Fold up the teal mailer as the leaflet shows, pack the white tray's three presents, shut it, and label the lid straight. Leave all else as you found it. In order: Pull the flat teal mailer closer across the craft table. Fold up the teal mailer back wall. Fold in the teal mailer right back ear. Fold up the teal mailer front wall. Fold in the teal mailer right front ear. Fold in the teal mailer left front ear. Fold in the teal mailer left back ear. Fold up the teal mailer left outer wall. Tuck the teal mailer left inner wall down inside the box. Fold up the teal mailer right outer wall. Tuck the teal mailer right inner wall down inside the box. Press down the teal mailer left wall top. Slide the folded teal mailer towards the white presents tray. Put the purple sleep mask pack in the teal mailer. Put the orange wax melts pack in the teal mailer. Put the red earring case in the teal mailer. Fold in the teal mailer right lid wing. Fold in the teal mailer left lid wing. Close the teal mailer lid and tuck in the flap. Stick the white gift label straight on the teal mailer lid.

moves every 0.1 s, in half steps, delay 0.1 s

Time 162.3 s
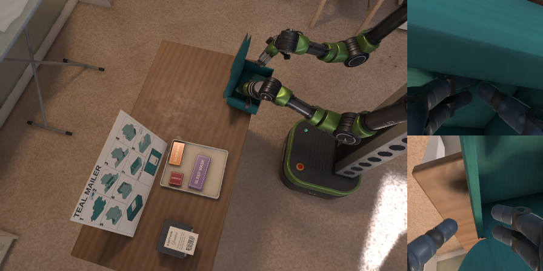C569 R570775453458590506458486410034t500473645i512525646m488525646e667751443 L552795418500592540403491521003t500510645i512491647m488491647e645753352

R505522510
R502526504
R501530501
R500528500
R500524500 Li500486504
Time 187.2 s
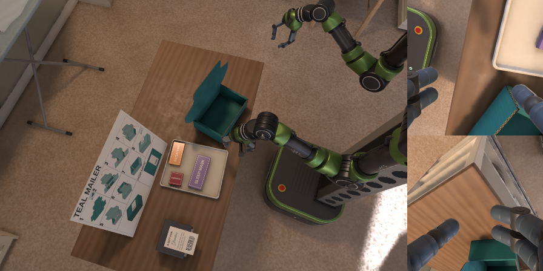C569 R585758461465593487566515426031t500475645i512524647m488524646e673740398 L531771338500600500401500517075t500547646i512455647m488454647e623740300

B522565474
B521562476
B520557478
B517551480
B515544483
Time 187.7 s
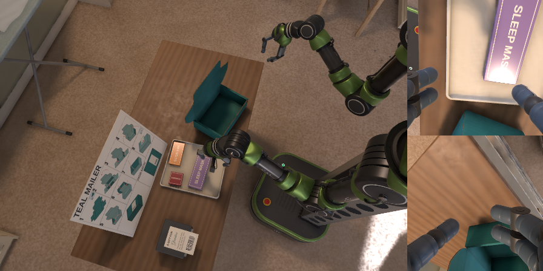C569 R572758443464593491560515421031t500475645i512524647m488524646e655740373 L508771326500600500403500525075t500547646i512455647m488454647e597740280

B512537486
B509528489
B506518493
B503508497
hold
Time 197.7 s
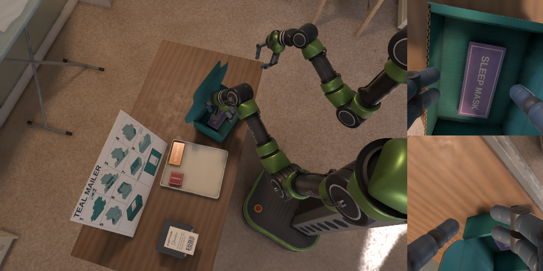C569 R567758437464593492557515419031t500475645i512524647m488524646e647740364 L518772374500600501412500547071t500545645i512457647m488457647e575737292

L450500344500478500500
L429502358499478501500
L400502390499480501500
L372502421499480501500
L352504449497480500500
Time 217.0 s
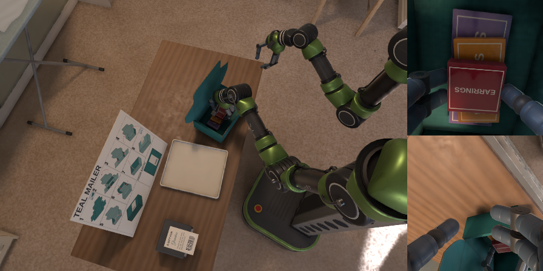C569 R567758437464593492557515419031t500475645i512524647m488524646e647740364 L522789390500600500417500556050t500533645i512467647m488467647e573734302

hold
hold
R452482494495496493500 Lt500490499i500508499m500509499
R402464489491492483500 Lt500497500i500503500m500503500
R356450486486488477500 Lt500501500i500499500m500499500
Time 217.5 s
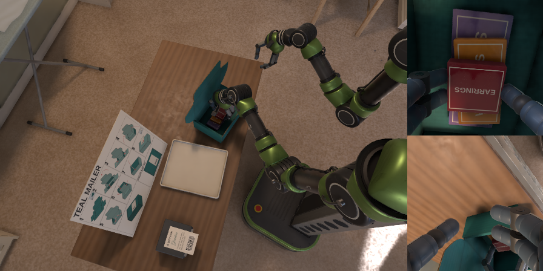C569 R562756437466594489559512420031t500475645i512524647m488524646e643740368 L522789390500600500417500556050t500534645i512466647m488467647e573734302

R336444484486488474500 L499494499t500502500i500498500m500498500
R332442483486488474500 L499472499t500503500i500497500m500497500
R341440482486488474500 L501440496t500504500i500496500m500496500
R383452483 L504402490503496497500t500505500i500495500m500495500
L508376480505494494500i500497500
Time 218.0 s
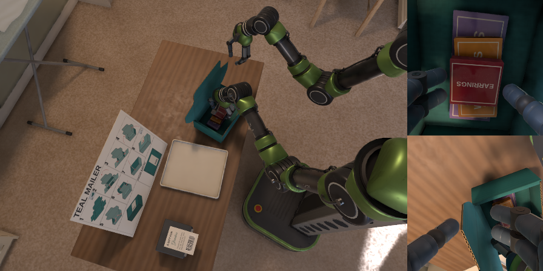C569 R531746435484596478565493425031t500475645i512524647m488524646e614732388 L521782390500600500417500555060t500539645i512462647m488462647e573734302

R476486491497498497500 L512364460508490491500
L518362441508488491500
L521364427508488491500
L522366420508488491500
L520370416508488491500
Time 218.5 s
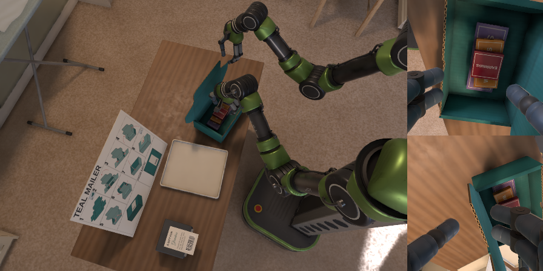C569 R528745434486596477566491425031t500475645i512524647m488524646e611730390 L524756380505600507413501549064t500541645i512461647m488460647e574735298

L513374414508488491500
L481394423508488491500
L440420435508488488500
L399462457508488488500
L372496478509488490500
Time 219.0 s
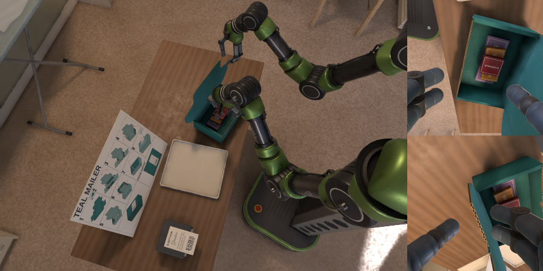C569 R528744434486596477566492425031t500475645i512524647m488524646e611730390 L519737367511599513409504542064t500541645i512461647m488460647e569735297

L358524493508488491500
L351534500510488492500
L351538503510486492500
L358536501510488492500
L397526501507490495500
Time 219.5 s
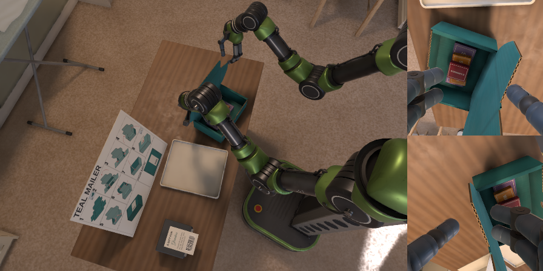C569 R528745434486596477566492425031t500475645i512524647m488524646e611730390 L491743367516597520407509535064t500541645i512461647m488460647e555730300

hold
L476506500
hold
hold
hold
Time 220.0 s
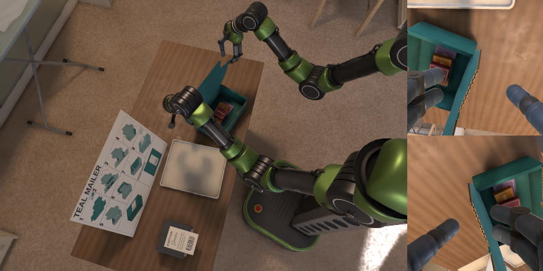C569 R528745434486596477566492425031t500475645i512524647m488524646e611730390 L483745367517596522406509533064t500541645i512461647m488460647e551728301

R498514496t500504500i500496500m500496500 L503514503t500496500i500504500m500504500
R495530493t500505500i500495500 L506530505t500495500i500505500m500505500
R495544487i500495500m500496500 L508544510t500495500i500505500m500505500
R494548486t500505500i500495500m500496500 L509548511t500495500i500505500m500505500
R495550485t500505500i500495500m500496500 L509550511t500495500i500505500m500505500
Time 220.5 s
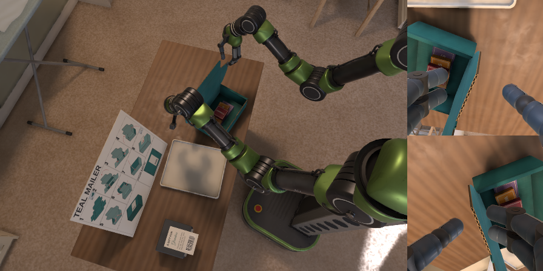C569 R527750432486596476566491425021t500480645i512519647m488519646e612731388 L484750369517596522406509533053t500536645i512466647m488465647e553729300

R494548486t500505500i500495500m500496500 L509548511t500495500i500505500m500505500
R497536489t500505500i500495500m500496500 L506536508t500495500i500505500m500505500
Rt500505500i500495500m500496500 L504520504t500495500i500506500m500506500
Rt500505500i500495500m500496500 L501506501501502501500t500495500i500506500m500506500
R501500499t500505500i500495500m500496500 Lt500495500i500506500m500506500
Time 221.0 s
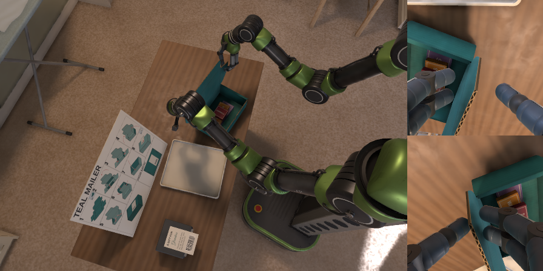C569 R526757431486596477566491425007t500488645i512511647m488514646e614732386 L485757370516596522406509533038t500528645i512474647m488473647e555730299

Rt500505500i500495500m500495500 Lt500495500i500506500m500506500
Rt500505500i500495500m500495500 L501498499500500500500t500495500i500506500m500506500
Rt500503499i500498499m500497499 Lt500495500i500506500m500506500
Rt500510494i500493496m500491496 Lt500495500i500506500m500506500
Rt500517490i500488494m500485493 Lt500495500i500506500m500506500
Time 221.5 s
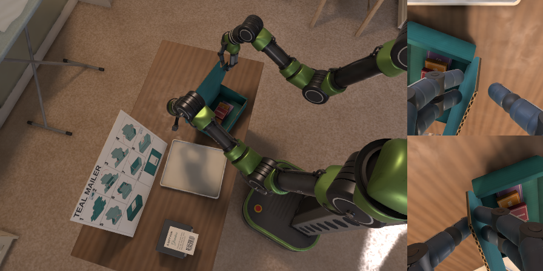C569 R526757431486596477566492425000t500492645i512506646m488511647e614732386 L485757370516596522406508533022t500521645i512482647m488481647e555730299

Rt500519489i500486493m500483492 Lt500495500i500506500m500506500
Lt500495500i500506500m500506500
Lt500495500i500506499m500506499
Lt500495500i500506499m500506499
Lt500495500i500506500m500506500
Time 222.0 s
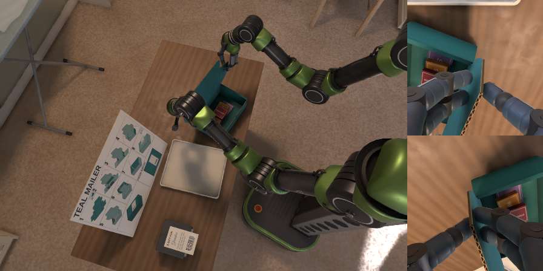C569 R526757431486596477566492425000t500493644i512506646m488510646e614732386 L485757370516596522406509533006t500513645i512491646m488489647e555730299

Lt500495500m500505500
Lt500497499i500501500m500503499
Lt500490495i500506496m500509495
Lt500483490i500511493m500515492
Lt500482490i500513493m500517491
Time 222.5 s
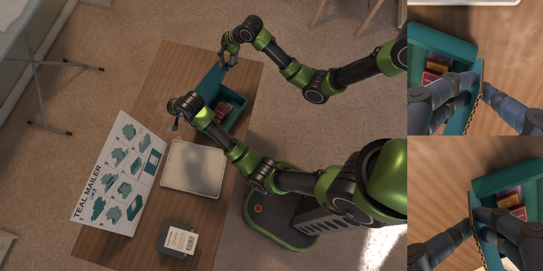C569 R526757431486596477566491425000t500493644i512506646m488510646e614732386 L485757370517596522406509533000t500509644i512496645m488491646e555730299

Lm500517492
hold
R507498495500512497500 L508498494499488499500
R516498485498534493500 L519498491494468495500
R524498476494556489500 L532498486492446490500
R528498466492570490500 L542498487494430489500
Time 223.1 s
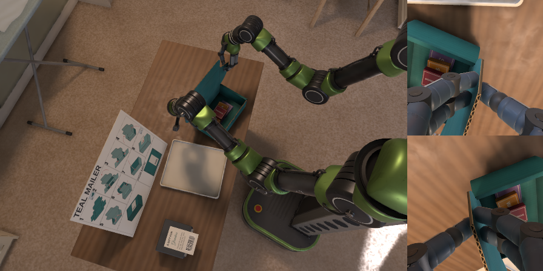C569 R527757430486596477559490420000t500493644i512506646m488510646e614733385 L486757370516596522404510525000t500508644i512496645m488491646e556730299

R528500460490576493500 L546498488497422489500
R526502456490578496500 L549500493501420490500
R520502454489580501500 L550502499505420491500
R515504454489580503500 L548504503510420492500
R510506453489580509500 L547506508514422494500
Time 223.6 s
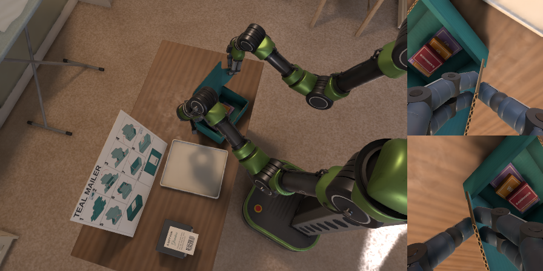C569 R532757423478595480513483402000t500493644i512506646m488509646e618735380 L494757368510595528405517476000t500509644i512496645m488493646e562733298

R509508451489578515500 L547508508517422496500
R509512451492576520500 L549512509523424499500
R508516453493576526500 L546514509526424502500
R512520454496568531500t500517491i500484492 L546520506530432508500t500484492i500515493m500514493
R518528457503554541500 L545528501536446519500
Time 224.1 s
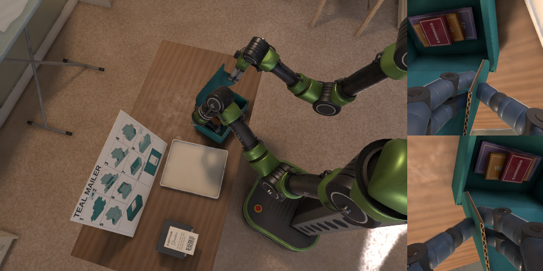C569 R533758415459591492465476409000t500494644i512508646m488508646e626738373 L502759370493591542429525434000t500508643i512494646m488494646e570736294

R526540459514538550500 L546540491541462532500
R535550462525522558500 L549550482545478546500
R541560464534510563500 L548560476545490557500
R541566470540502566500t500516492i500483492 L545566474546498563500
R534562474535498559500 L539560478541502556500
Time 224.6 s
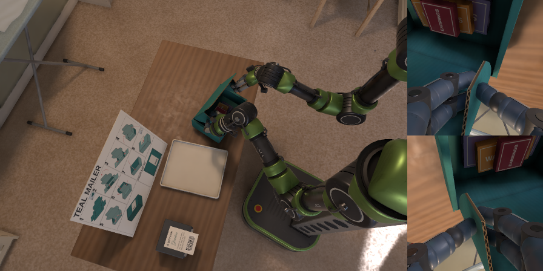C569 R538766409431571514455473415000t500494643i512508646m488509646e654739364 L510766367461571559438527427000t500508643i512494646m488494646e587740272

R522544479525496541500 L528542487529504540500
L518522495517504520500
Lt500485493i500516491
L504504501
hold
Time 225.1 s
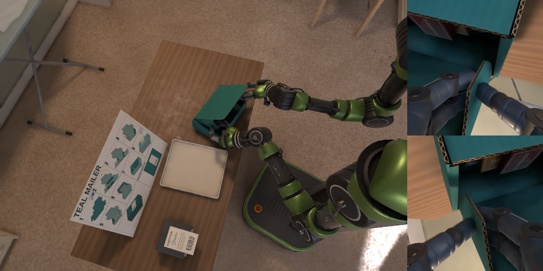C569 R541772406417551522462476411000t500494644i512508646m488509646e666737362 L513772365449551569432524431000t500508643i512494646m488494646e592739262

hold
Rt500509496i500490495m500492496
Rt500501500i500499500m500499500
Rt500499500i500501500m500501500
Rt500498500i500503500m500503500
Rt500497500i500503500m500504500
Rt500492500i500508500m500507500
